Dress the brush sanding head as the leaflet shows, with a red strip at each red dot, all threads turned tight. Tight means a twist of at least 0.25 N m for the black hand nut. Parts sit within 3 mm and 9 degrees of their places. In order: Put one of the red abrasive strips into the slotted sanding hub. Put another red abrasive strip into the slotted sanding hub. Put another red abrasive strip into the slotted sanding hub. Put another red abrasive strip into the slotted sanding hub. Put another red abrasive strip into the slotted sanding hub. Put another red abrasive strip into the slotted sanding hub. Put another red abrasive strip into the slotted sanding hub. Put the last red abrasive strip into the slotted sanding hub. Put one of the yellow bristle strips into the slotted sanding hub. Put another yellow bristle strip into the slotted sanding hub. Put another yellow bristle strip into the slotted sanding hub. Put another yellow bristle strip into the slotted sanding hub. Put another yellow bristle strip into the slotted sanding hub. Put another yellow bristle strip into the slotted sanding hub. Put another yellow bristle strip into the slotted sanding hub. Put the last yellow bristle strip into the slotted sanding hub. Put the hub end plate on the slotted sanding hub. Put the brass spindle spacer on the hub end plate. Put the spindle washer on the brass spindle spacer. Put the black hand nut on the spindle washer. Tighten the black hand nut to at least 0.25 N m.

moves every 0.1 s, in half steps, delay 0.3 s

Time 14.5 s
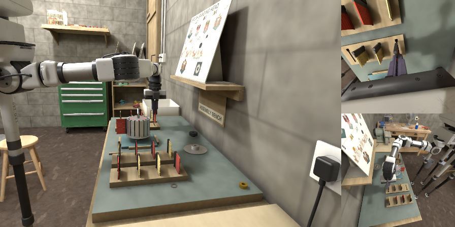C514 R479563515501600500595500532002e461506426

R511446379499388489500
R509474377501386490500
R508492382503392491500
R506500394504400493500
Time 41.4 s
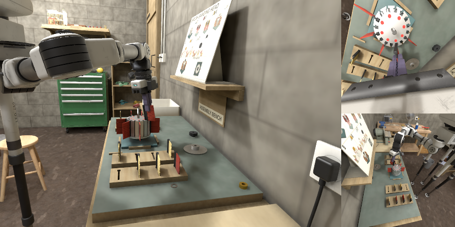C514 R479551457510599504553491585002e444501369

R496500499499500502500
hold
hold
R502510501497498509500
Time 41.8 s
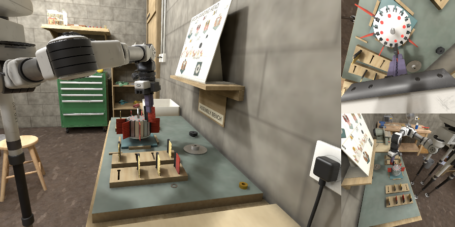C514 R479552457507600503553494585002e444501370

R506520502495498515500
R506536502
R502544501496500505500
R500550500
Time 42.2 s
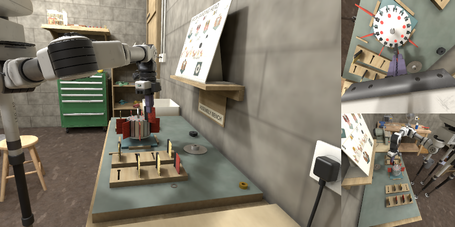C514 R480553457501600502553498585002e446502372

R500548500500500500500
R500542500
R500532500
R500520500
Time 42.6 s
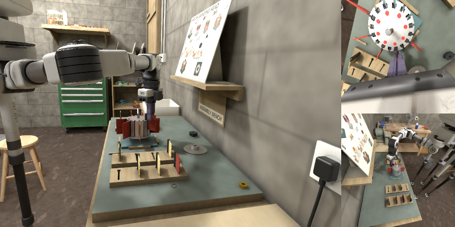C514 R480563457499600500552501585002e447506373

R500512500500500500515
hold
hold
hold
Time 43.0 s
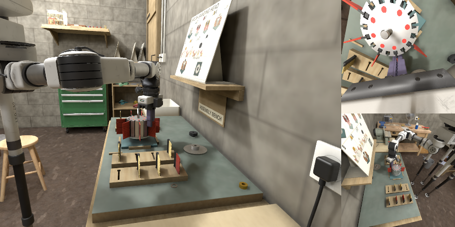C514 R480568457499600500553500585002e447509373

hold
hold
R500498500
R500486500
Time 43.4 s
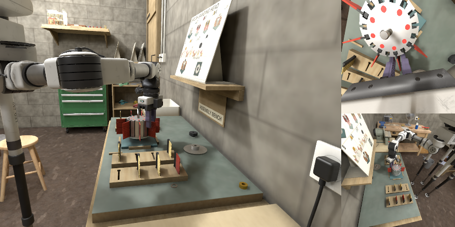C514 R480568457499600500553500585017e447509373

R501472498
R504458495500502500500
R507452485500506500500e492484491
R516464463500514500500
R529482438500524500500
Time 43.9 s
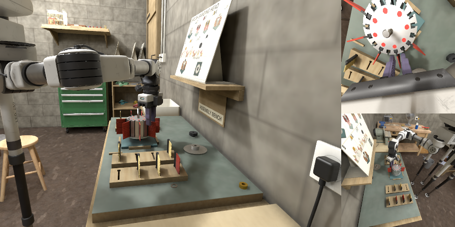C514 R480563457499600500553500585017e447507372

R543496409500536500500
R554500389500544500500
R558500376498548499500
R559500374498548499500
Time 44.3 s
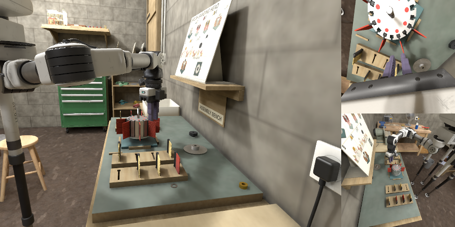C514 R485558446499600501565500576017e442505366

R559502374498548499500
R558510376500548500500
R553528387500544500500
R545548403498538499500
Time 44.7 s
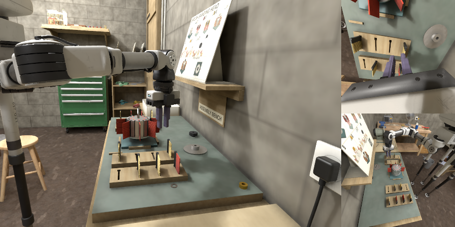C514 R497558421499600500587500550017e433505356

R532550430498526499500
R521540456498516499500
R509522480500508500500
hold
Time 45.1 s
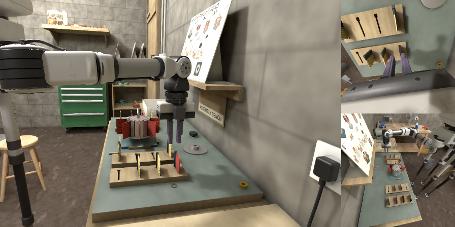C514 R506566401499600500597501525017e429509352

R500500500
hold
hold
hold
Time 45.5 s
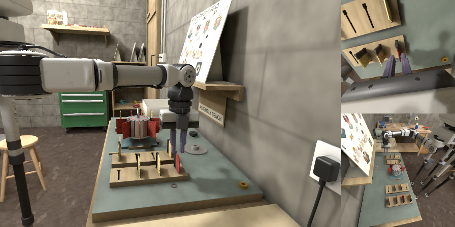C514 R507569398499600500598501522017e429510352

R501510503
R503520503
R501534503
R501538503
R499534502
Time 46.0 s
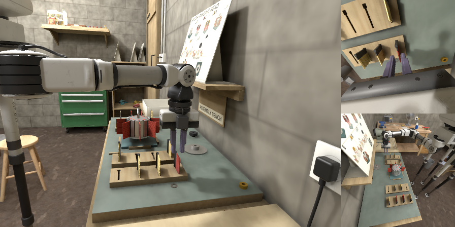C514 R507570398499600500598501522017e430511352

R499522502500498500483
R500510500
hold
hold
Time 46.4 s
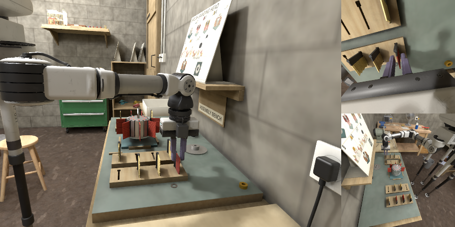C514 R507576399499600500598501522017e430514352

hold
hold
R500498500
R500488500
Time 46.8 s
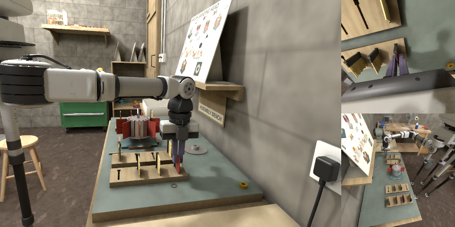C514 R507577399499600500597501523002e430514352

R499474502
R497448508499496497500
R492422516499486497500
R485398537499468497500e502456507
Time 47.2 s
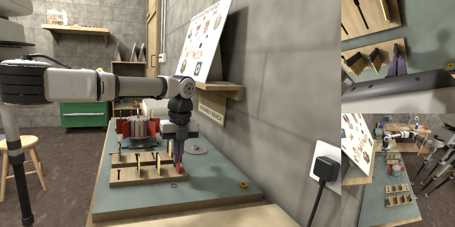C514 R507576399499600500597501523002e430513352

R476388559499448497500
R466400588499426497500
R458420606499410496500
R454450618502402494500
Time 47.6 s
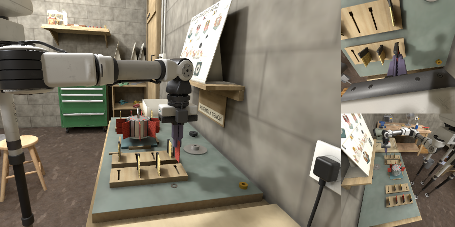C514 R505559404501600500593499537002e430505353

R453472621502400494500
R453490621504400495500
R453498621504400495500
R451500623506398496500
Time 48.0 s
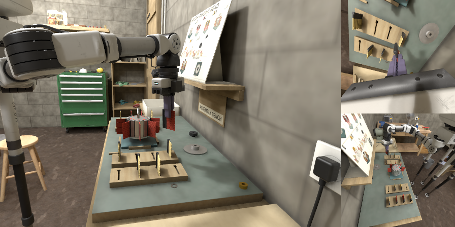C514 R497545425505600502554496584002e435500359

R451500623508398496500
R449500622507398498500
R450500618507402498500
R454502607506412500500
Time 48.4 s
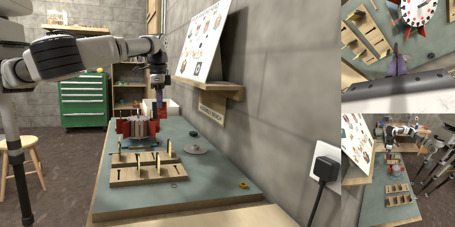C514 R488544450505600508486492599002e443503368

R462504589506426502500
R473510563504446501500
R483516539504466501500
R492516518502484501500
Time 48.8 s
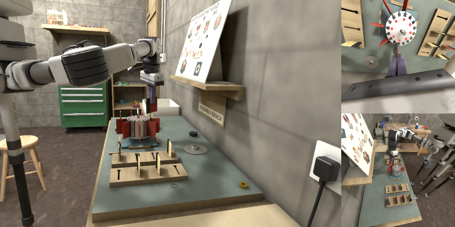C514 R478544473498599514429489569002e452507382

R498510506
R500504500
hold
hold
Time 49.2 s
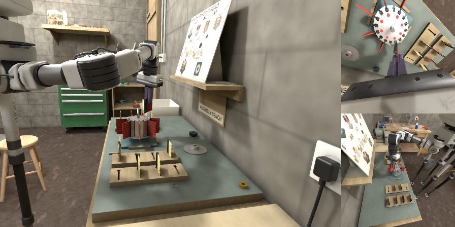C514 R475547480494599516416487552002e454509386

R498508499
R496516499
R496518499
R501512498
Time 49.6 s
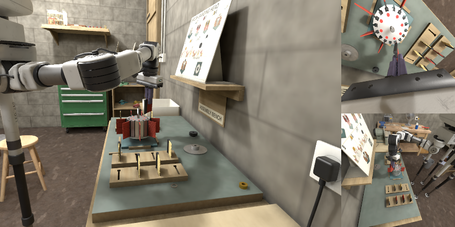C514 R475547480494599516416487552002e454510385

R503506491
R505508485
R503512492491500495500
R499514504479500493500
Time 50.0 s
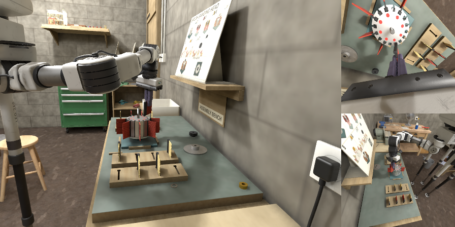C514 R475550479494599516416486552002e454511385

R498516506479498493500
hold
hold
hold
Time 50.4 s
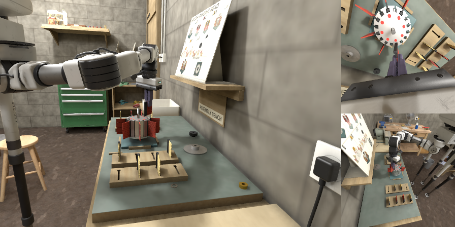C514 R475551480497600508415494553002e455508388

hold
R499510502491500497500
R498520506484500497500
R498536506
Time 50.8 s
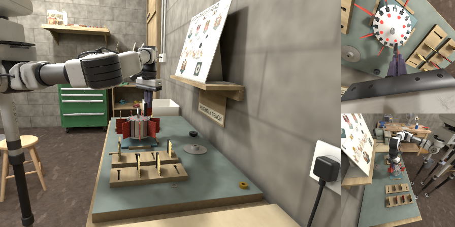C514 R475552480497600508415494553002e455508388

R497544501
R498550499
R500548500
R500542500e502530501
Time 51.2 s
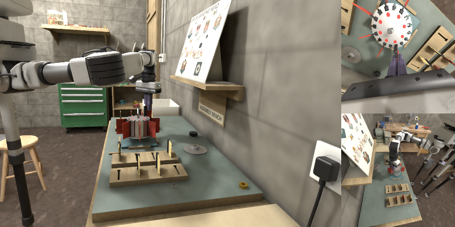C514 R475558481499600501415499553002e457509392

R498532499e501522498
R498520499e500510500
R500512500501500498515e500506500
hold
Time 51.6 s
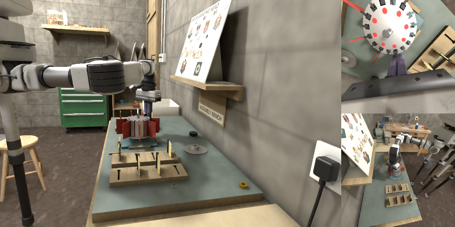C514 R474566481499600501415498553002e457514391

R500502500500500500500
hold
R500498500
R500486500
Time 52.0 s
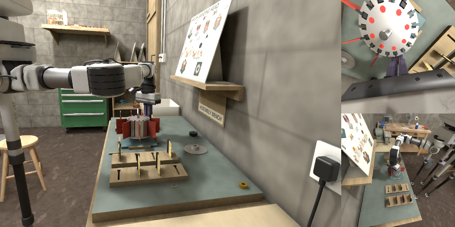C514 R474568481499600501415499553017e457515391

R500474500
R499460504500502500500
R497452508500508500500
R495462522500526500500
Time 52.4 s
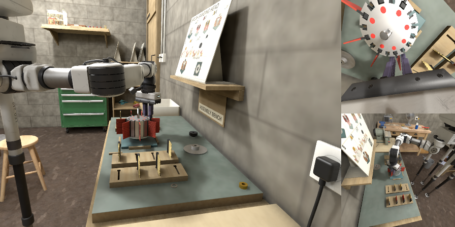C514 R474566481499600501415499553017e457513391

R489478539500544500500
R482494561500568500500
R478500577500586500500
R475500589500598500500
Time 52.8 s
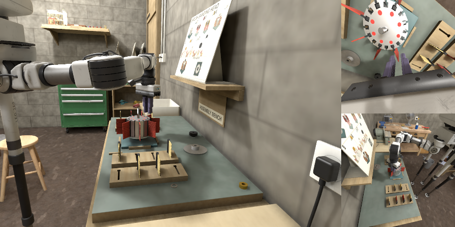C514 R473558485499600501425499566017e458509395

R476500591502604501500
R473500592502606501500
R473502592502606501500
R473500594500606500500
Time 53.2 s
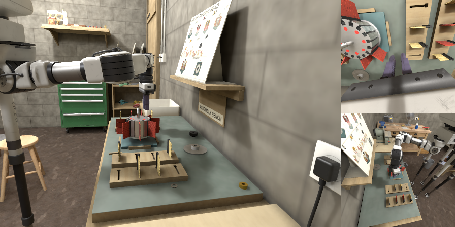C514 R469558502500600500480500598017e461506411

R473500592501606498500
R473504592501606498500
R474512590503604499500
R477530583502594501500
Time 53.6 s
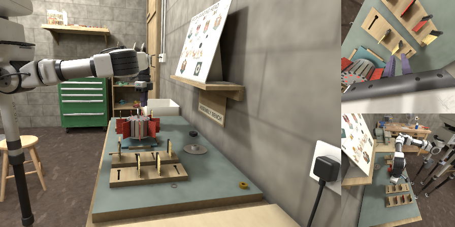C514 R464558520500600500551500586017e460503430

R482546568502578501500
R486548548502556501500
R492536529503534499500
R496518513501516498500
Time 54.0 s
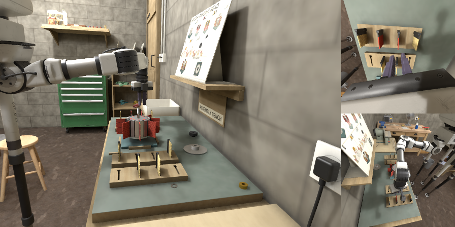C514 R459563537500600499593501537017e457504447

hold
hold
hold
R502510501501500503500
